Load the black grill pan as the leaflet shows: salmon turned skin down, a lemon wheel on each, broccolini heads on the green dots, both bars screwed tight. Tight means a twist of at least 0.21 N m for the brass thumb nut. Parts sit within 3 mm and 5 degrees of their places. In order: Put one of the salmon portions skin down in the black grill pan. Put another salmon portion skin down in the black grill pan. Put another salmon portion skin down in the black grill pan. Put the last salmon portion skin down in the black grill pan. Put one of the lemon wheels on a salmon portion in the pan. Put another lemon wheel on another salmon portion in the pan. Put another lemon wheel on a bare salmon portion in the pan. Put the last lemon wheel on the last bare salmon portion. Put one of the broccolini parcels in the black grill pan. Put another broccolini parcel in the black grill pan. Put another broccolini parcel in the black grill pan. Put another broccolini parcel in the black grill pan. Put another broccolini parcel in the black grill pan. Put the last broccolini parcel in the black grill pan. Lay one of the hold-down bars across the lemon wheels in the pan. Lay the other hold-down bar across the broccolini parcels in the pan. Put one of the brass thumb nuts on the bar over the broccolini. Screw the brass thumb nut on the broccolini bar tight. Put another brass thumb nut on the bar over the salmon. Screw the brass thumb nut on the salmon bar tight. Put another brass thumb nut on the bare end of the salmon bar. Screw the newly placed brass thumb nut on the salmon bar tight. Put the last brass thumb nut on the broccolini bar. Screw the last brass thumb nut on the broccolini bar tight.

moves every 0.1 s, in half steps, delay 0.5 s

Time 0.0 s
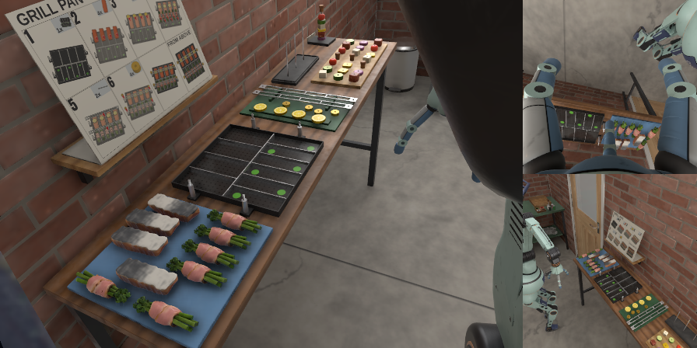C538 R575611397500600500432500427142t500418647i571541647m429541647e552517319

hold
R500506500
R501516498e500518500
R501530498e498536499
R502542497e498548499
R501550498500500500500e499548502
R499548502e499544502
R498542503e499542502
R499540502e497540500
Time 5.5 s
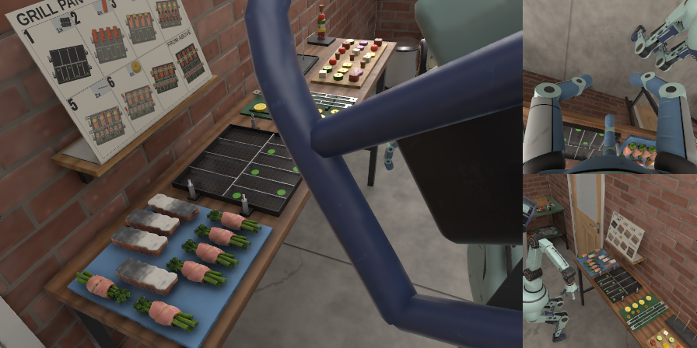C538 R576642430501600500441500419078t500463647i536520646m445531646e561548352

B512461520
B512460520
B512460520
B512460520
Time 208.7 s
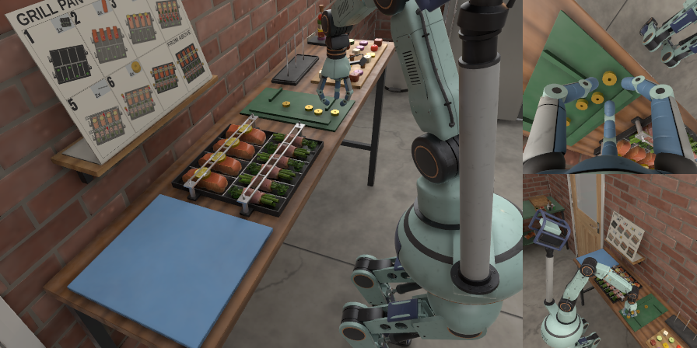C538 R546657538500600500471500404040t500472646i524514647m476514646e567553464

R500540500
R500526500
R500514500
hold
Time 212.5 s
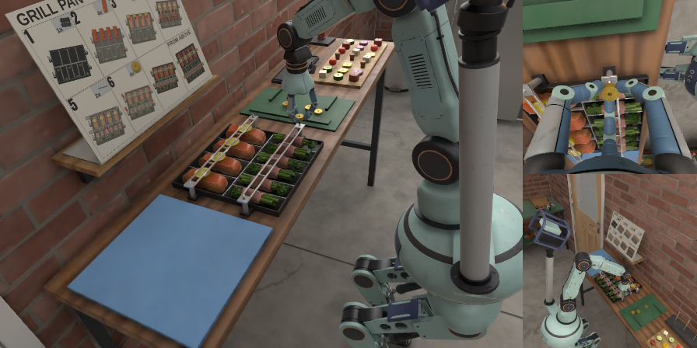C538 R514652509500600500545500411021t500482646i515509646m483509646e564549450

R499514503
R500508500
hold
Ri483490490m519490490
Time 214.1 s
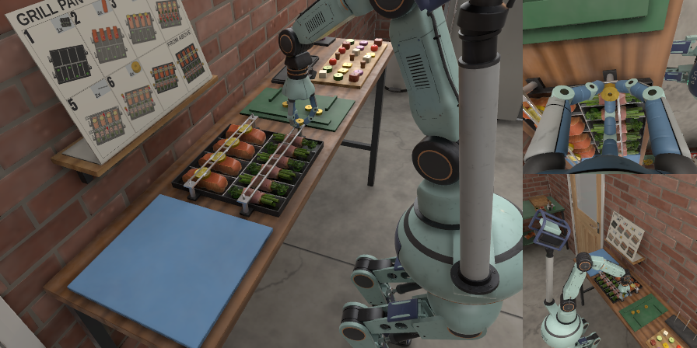C538 R514657509500600500541500409021t500482645i516508646m484510646e563550452

R502502499500618500500
R502502499500618500500m519487488
R499502498500618500500
R499502498500616500500
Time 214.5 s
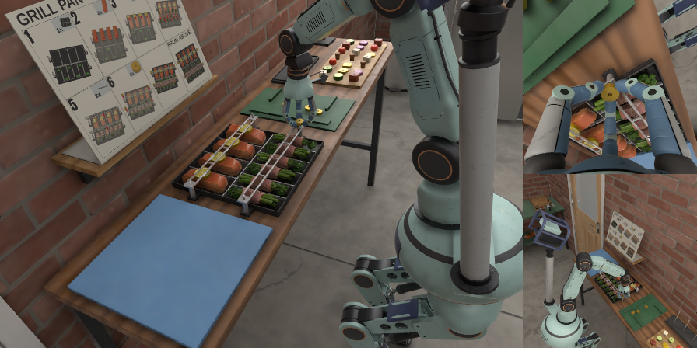C538 R515657509499600500486500401021t500482645i516508646m484511646e563550451

R500500500500616500500
R500500500500618500500i479493490m518487489
R500502500500618500500
R500502500498620501500
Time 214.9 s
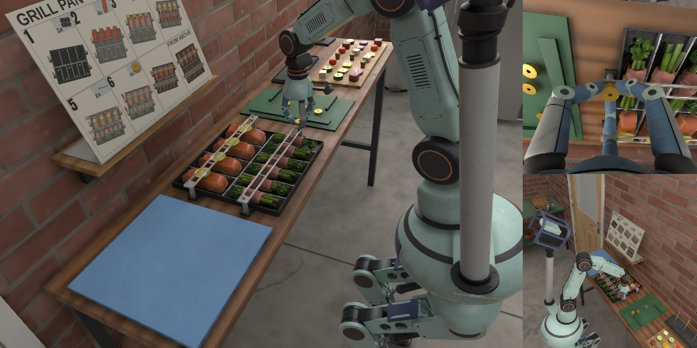C538 R515657509500600500409500459021t500482645i516509646m484510646e563550451

R498500501498618501500
R498500501500620500500
R500502500500618500500
R500502500500616500500
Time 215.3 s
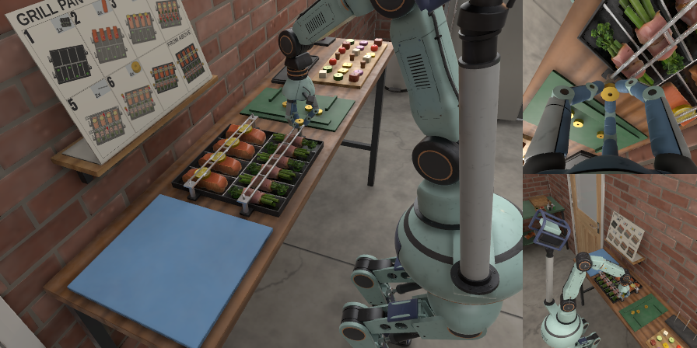C538 R514657509500600501410500544021t500482645i516509646m484510646e563550451

R501500502500618500500
R501500502500618500500
R501502502500616500500
R501500502500618500500
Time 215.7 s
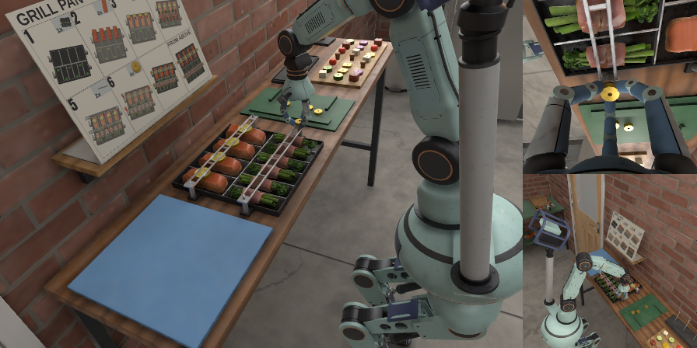C538 R514657509500600500467500594021t500482645i515509646m484510646e563550451

R501500502500618500500
R501502502500616500500
R501500502500618500500
R501500502500614500500
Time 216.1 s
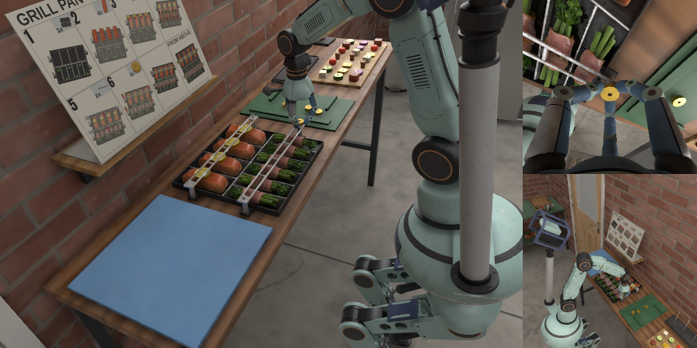C538 R514657509500600500562499579021t500482645i515509646m484510646e563550452

R500500500500596500500
R502500499500574500500
R500500500500538500500
R500500500i480493489m520488488
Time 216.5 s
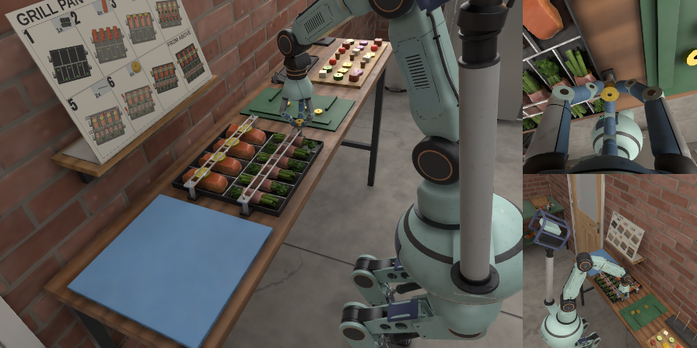C538 R514657510500600500600500502021t500482645i515509646m483509646e563551452

hold
hold
Rt500507497i489496495m510494495
Rt500499500i500499500m500499500
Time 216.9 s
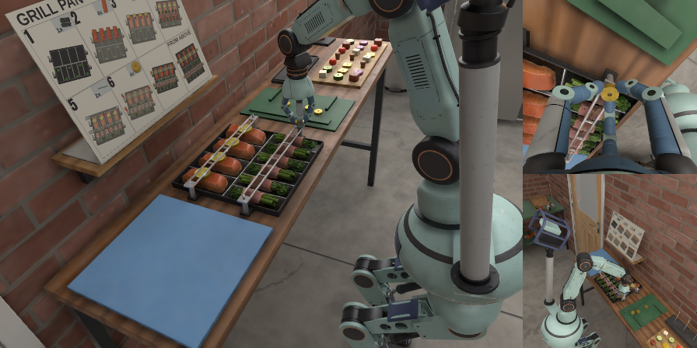C538 R514657510500600500581500442021t500482645i515509646m483509646e563550452

Rt500498500i502501500m498501500
Rt500496500i503502500m497502500
R500502500t500496500i503503500m497502500
hold
Ri504502500
Rt500499500m499501500
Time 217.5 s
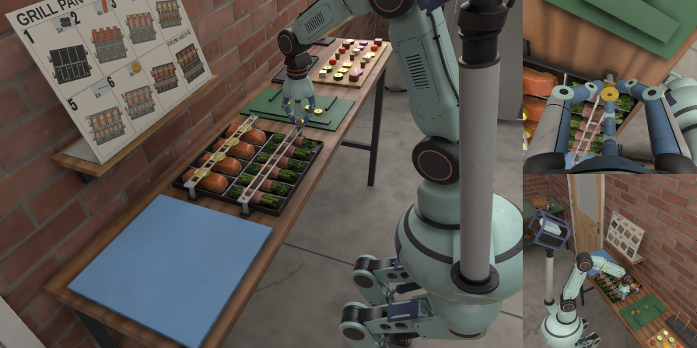C538 R514657510500600500581500441024t500480646i516509647m481510646e563550452

R500498500500486500500t500498501i503501500
R500498500500460500500
R500498500500430500500
R500498500500402500500
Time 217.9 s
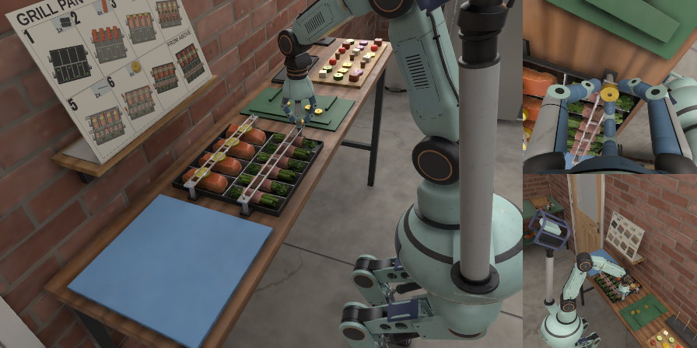C538 R514657510500600500581500441032t500476646i520512647m479512646e563550452

R500498500500388500500
R500498500500384500500
R500500500500382500500
R500500500500384500500
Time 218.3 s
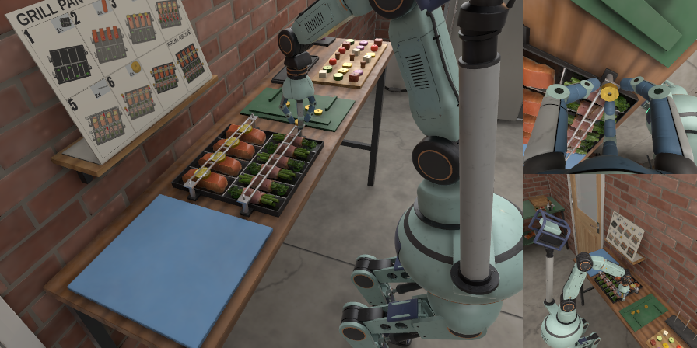C538 R514657510500600500591500459035t500474647i522513647m478513646e563550452

R500500500500384500500
R500500500498382501500
R499500498498382501500
R500500500500380500500
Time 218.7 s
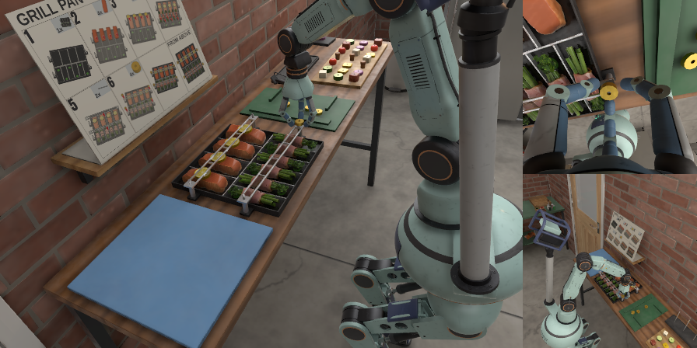C538 R514656510501600500587499550036t500474647i522513647m478513646e563550452

R500500500500382500500
R500500500500382500500
R500500500500382500500
R500500500500382500500
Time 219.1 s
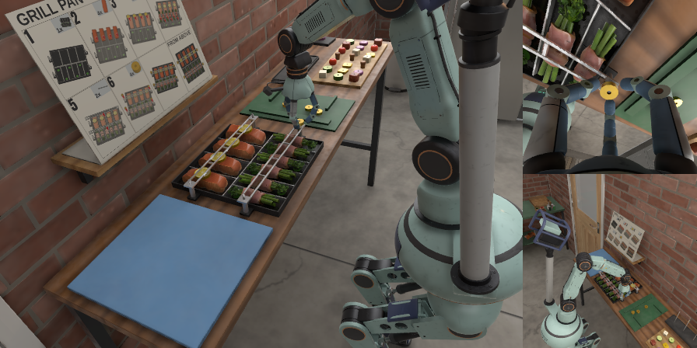C538 R514656509500600500516500599036t500474647i522513647m478513646e563550452

R500500500500382500500
R500500500500384500500
R500500500500380500500
R500500500500380500500
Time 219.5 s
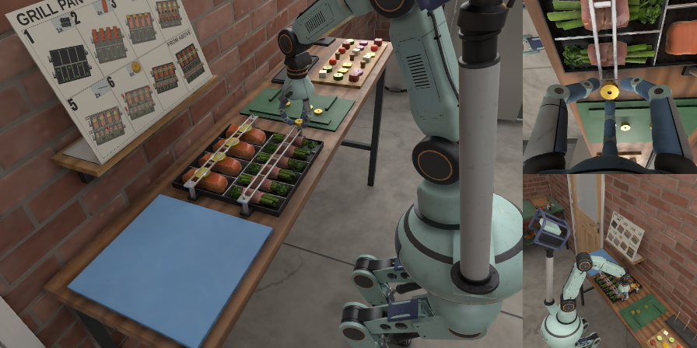C538 R514656509500600500443500582036t500474647i522513647m478513646e563550451

R500500500500382500500
R500498500500382500500
R500500500502384499500
R502500499502384499500
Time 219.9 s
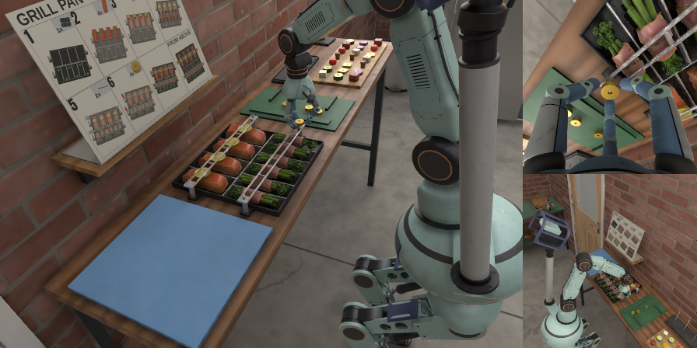C538 R514656509500600500400500496036t500474647i522513647m478513646e563550451

R501502497500380500500
R499502498500380500500
R500502500500392500500
R500500500500416500500
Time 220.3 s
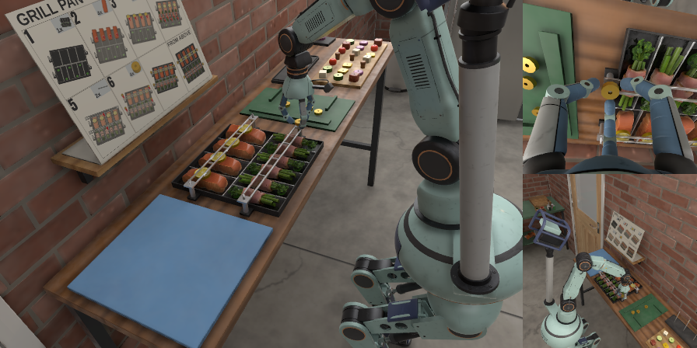C538 R514656509500600500431500428036t500474647i522513647m478513646e563550452

R500500500500444500500
R500500500500476500500
R500500500500494500500
hold
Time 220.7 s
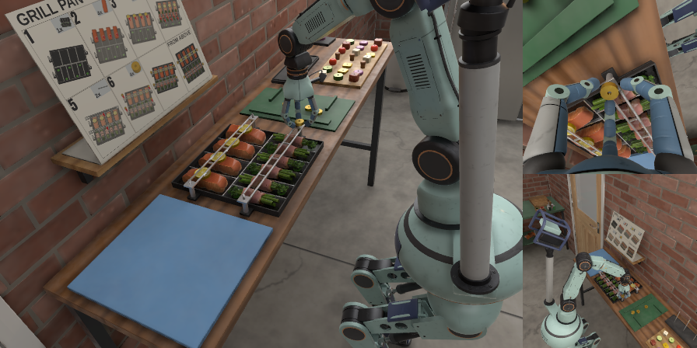C538 R514657509500600500521500402036t500474647i522513647m478513646e563550451

hold
Rt500506500i496497500m504498500
hold
Rt500506500i496497500m504498500
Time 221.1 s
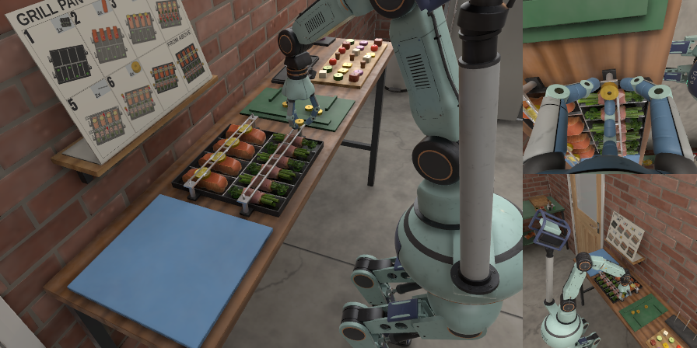C538 R514657509500600500545500411036t500474647i522513647m478513646e563550451

Rt500506500i495498500m504497500
Rt500501500i495498500m504497500
Rt500500499i495498500m500499500
R500502500t500506498i496497498m505497498
Rt500512495i491494494m511494494
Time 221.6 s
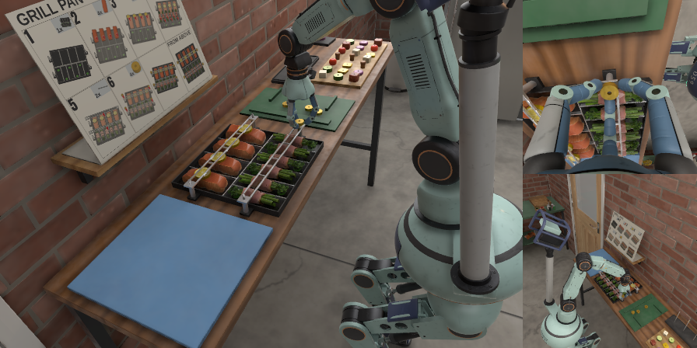C538 R514657509500600500545500411027t500479647i519511647m481511647e563550451

Rt500513495i489493493m513493493
Rt500511495m512493494
R502500499500514500500
R500500500500540500500
R500500500500570500500t500511495i488493494m511492494
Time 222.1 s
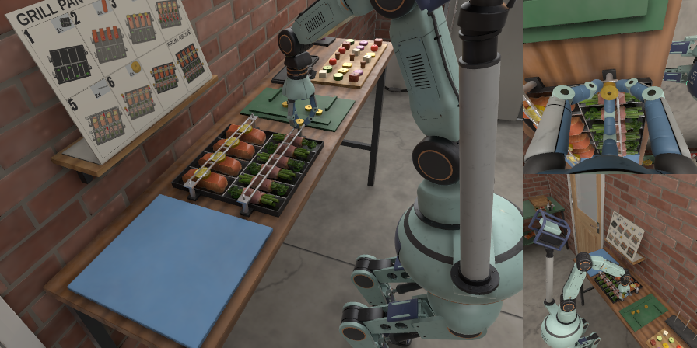C538 R514657509500600500545500411023t500481647i516510647m483510647e563550451

R502500499500598500500t500512495m512491494
R502500499500614500500i487492493m513490493
R500500500500616500500t500514494i485491492m515490492
R500500500500618500500i485490491m516490491
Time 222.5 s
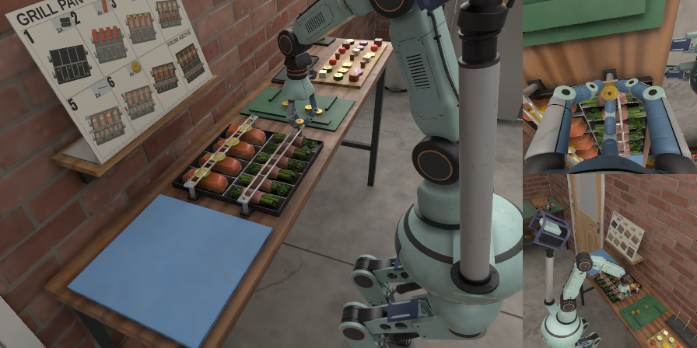C538 R514657509500600500532500405022t500482647i516509646m484510646e563550452

R500500500500618500500
R500500500500618500500m515489491
R500500500498618501500
R500498500498616501500
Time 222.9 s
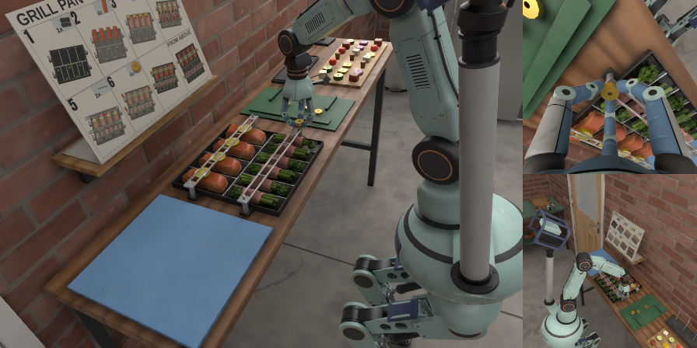C538 R514657509500600500455500411022t500482647i516509646m483510646e563550451

R500498500500618500500
R500500500500618500500
R500500500500620500500
R500498500500620500500
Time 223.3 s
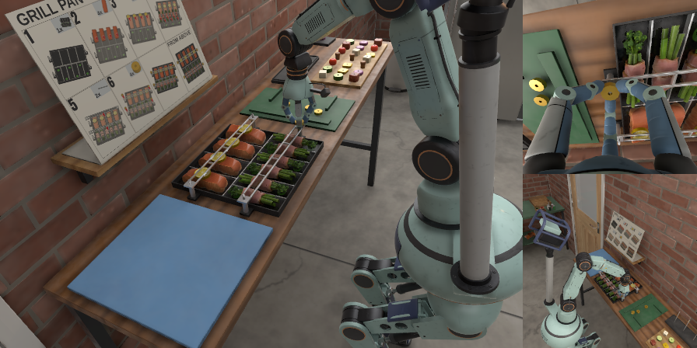C538 R514657509500600501405500468021t500482647i516509646m484510646e563550451

R500498500500618500500
R500498500500618500500
R500498500500618500500
R500498500501618502500
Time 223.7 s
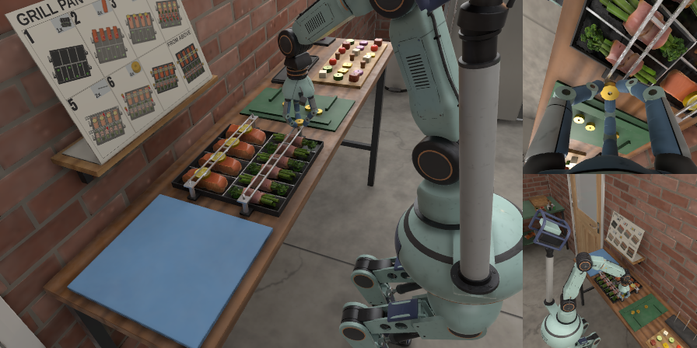C538 R514657509500600500422500563021t500482647i516509646m484510646e563550452

R500498500501620502500
R500498500500618500500
R500498500500620500500
R500498500502616499500
